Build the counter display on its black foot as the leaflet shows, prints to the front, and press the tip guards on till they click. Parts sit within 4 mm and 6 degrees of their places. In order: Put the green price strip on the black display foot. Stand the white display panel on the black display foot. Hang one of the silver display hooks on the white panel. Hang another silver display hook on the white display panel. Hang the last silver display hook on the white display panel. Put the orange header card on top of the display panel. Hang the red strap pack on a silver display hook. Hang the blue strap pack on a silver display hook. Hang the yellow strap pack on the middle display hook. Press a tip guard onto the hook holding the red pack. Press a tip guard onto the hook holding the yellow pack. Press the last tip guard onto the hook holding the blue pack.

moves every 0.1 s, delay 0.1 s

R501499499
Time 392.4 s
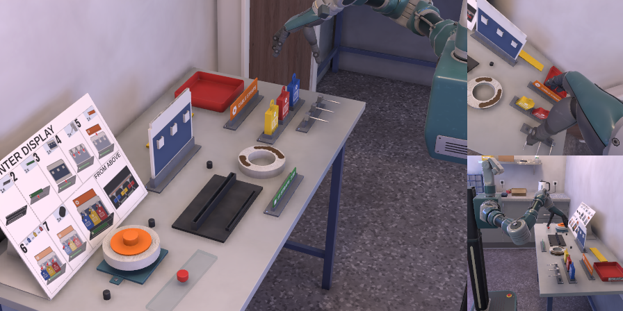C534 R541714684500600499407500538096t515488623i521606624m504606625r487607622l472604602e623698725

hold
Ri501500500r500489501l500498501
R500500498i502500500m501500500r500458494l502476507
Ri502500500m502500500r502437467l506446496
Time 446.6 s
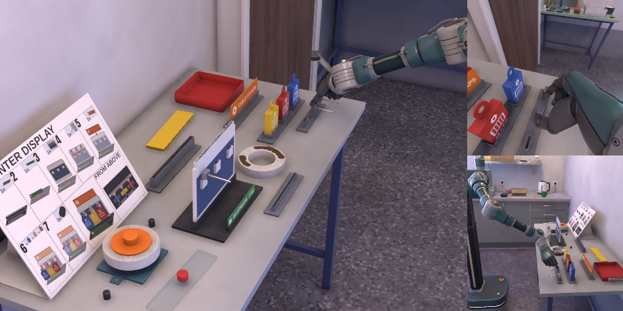C534 R561766719452583528544495589023t515521624i515573625m506543574r490540566l479539560e637687648

R501501499t500506500i500495500
R500505499
R500511498i500494500
R500514498t500504500i500494500
R500512499t500504500i500494500
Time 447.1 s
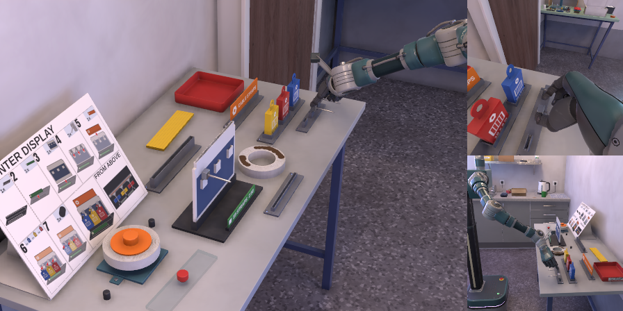C534 R561768720453583528544495589015t515526624i515569626m506543574r490540566l479539560e635689647

R501507499t500504500i500494500
R501503499t500504500i501494500
Rt500504500i501494500
Rt499500500i500498500
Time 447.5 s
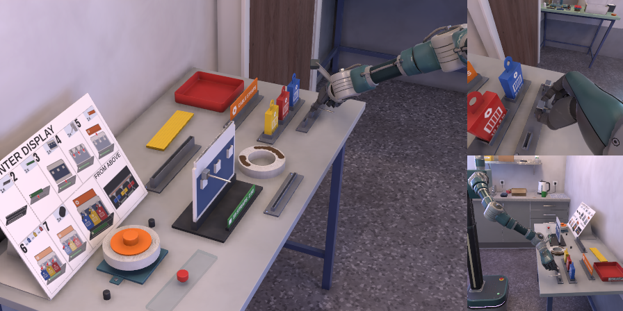C534 R561773720452583528544495589007t515530624i515562626m506543574r490540566l479539560e633691646

Rt501514495i502485494m500500499r500500499l500500499
Rt503528488i505472486m500500497r500500497l501500497
Rt505538481i507465479
Ri507466481m500500497r500500497l501501497
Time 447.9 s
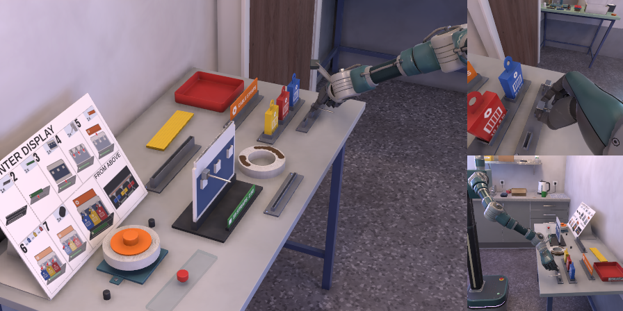C534 R561773720452583528544495589005t515532624i516559625m506543573r490540565l479539559e633691646

R501498498m500500497r500500497
R501494498m500500497r500500497l500500498
R501490498i507465480m500500497r500500497l500500498
R501485499
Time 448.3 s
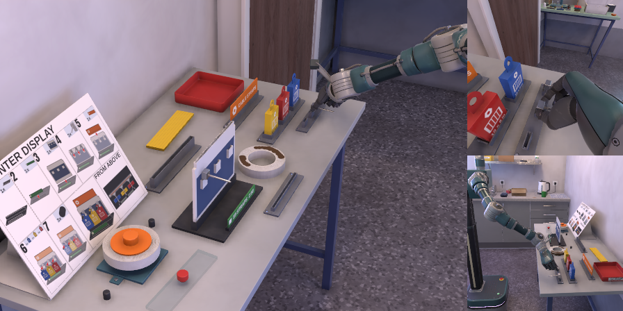C534 R561772720453583528544495589004t515533624i516559625m506544569r490540561l479540555e634691646

R501483499t505536482m500500497r500501497l500501498
R500484498
R500488498m500500497r500501498l500501498
R500493499
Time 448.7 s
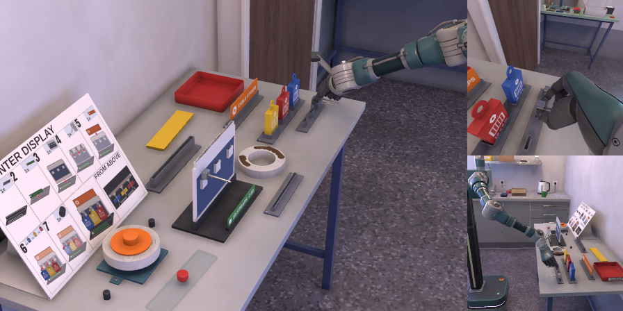C534 R561766720452583528544495589004t515533624i516559625m506544566r490541558l478541553e637688648

hold
Rm500501498r500501499l500501499
hold
R501499497
R498497492r499501499
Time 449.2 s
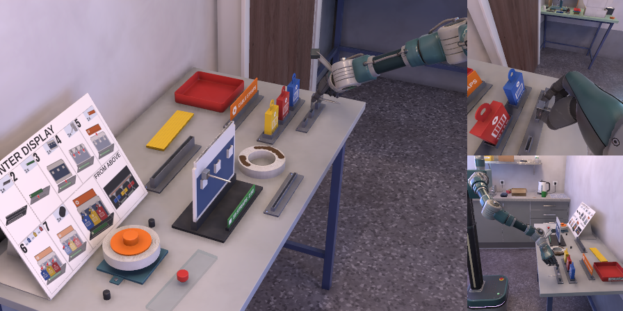C534 R561765720452583528544495589004t515533624i516559625m506545563r490542556l478542551e637687648

R494494484
R487490472e499495502
R482487462
R479484456499500500500
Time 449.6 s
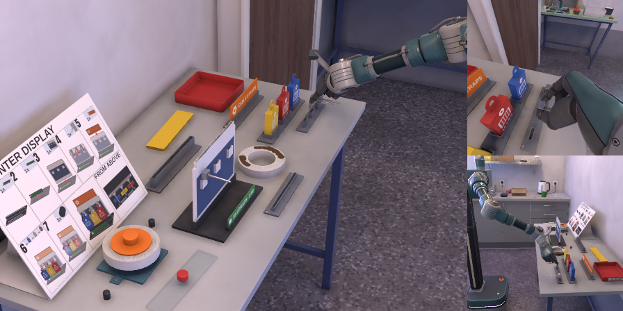C534 R558763714452583528544495589004t515533624i516559625m506545562r490542556l478542551e638686649

R477483453
R477483452
R476484451e486503498
R477484452e483504497
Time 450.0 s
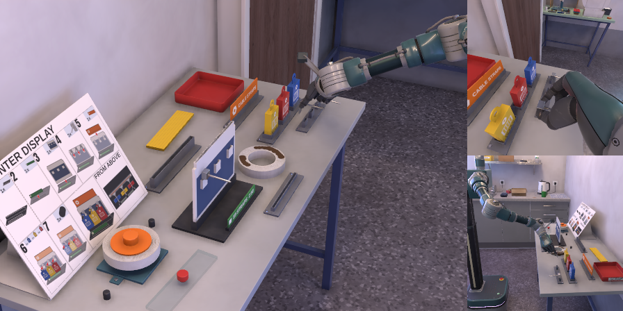C534 R548756694452584528544496589004t515533624i516559625m506545562r490542556l478542551e636686649

R477484452499501499500e481505496
R477484452e478507494
R477484452e476507493
R477485452e474507491
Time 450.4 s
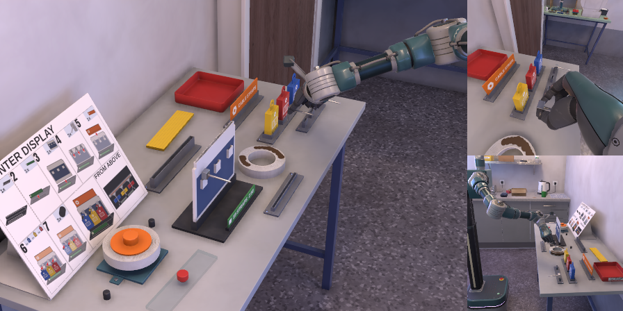C534 R538749674453584527545496589004t515533624i516559625m506545562r490542556l478542551e629688647

R476486452e472508489
R475488452e469510486
R475489453e466509484
R475490452499501500500e465508482
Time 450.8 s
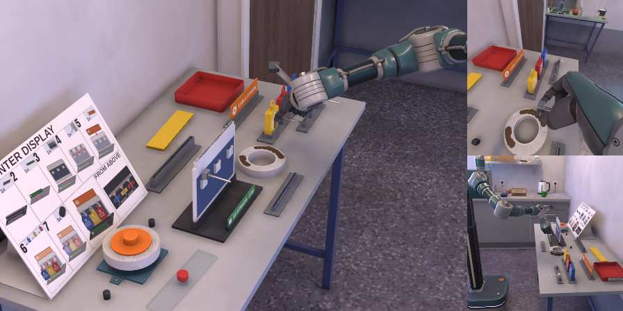C534 R528743654453584527545496589004t515533624i516559625m506545562r490542556l478542551e617691642

R474489452e464506479
R473490452e463506476
R473490453500500499500t506536482r500501500e463504473
R472490455e463502471
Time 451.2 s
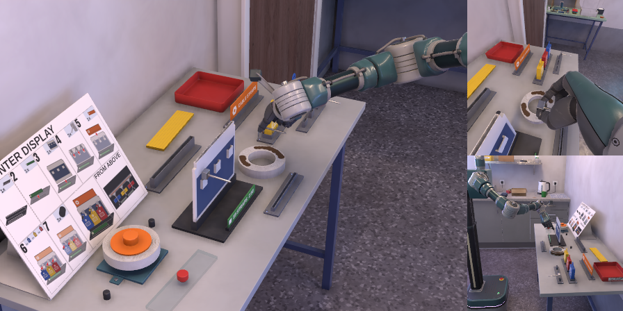C534 R517739634454584527546497589004t515533624i516559625m506545562r490542556l478542551e601694633

R470490456e463500468
R468492458499500500500e463498466
R469494462e466496466
R473498472
